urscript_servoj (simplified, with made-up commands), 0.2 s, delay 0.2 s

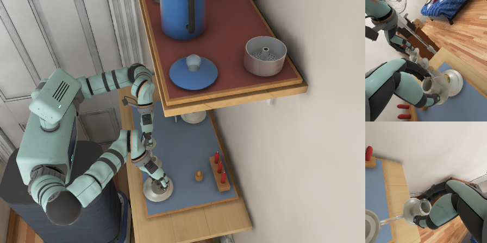R joints 150 74 -114 119 127 -109 143, 483 -231 238, -1 0 -100, 73 -68 0, 33, tips 11 17 104, 20 63 105, 5 64 105. L joints 99 39 -42 102 127 -100 34, 445 -36 238, 0 1 -100, -14 99 1, 35, tips 13 -16 104, 20 -64 106, 5 -64 105. Torso joints 167. Base. Camera 566 -798 1273, 1 63 -78, 100 -5 -3
right: servoj([2.6257, 1.2962, -1.9929, 2.0850, 2.2175, -1.8937, 2.4901])
right: rq_move(149)
right: set_thumb([0.011, 0.017, 0.104])
right: set_index([0.020, 0.063, 0.105])
right: set_middle([0.005, 0.064, 0.105])
left: servoj([1.7205, 0.6832, -0.7375, 1.7759, 2.2094, -1.7370, 0.5956])
left: rq_move(145)
left: set_thumb([0.013, -0.016, 0.104])
left: set_index([0.020, -0.064, 0.106])
left: set_middle([0.005, -0.064, 0.105])
set_torso([0.167])
set_base([0.000, 0.000, 0.0000])

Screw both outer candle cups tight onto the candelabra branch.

right: servoj([2.3514, 1.6092, -1.6814, 2.1669, 1.9903, -1.4277, 1.3847])
right: rq_move(139)
right: set_thumb([0.012, 0.015, 0.104])
right: set_index([0.021, 0.064, 0.105])
left: servoj([2.0047, 0.7852, -1.0560, 1.9693, 1.9527, -1.7564, 1.6513])
left: rq_move(139)
left: set_thumb([0.012, -0.015, 0.105])
left: set_index([0.019, -0.065, 0.106])
set_base([0.000, 0.000, -0.0002])
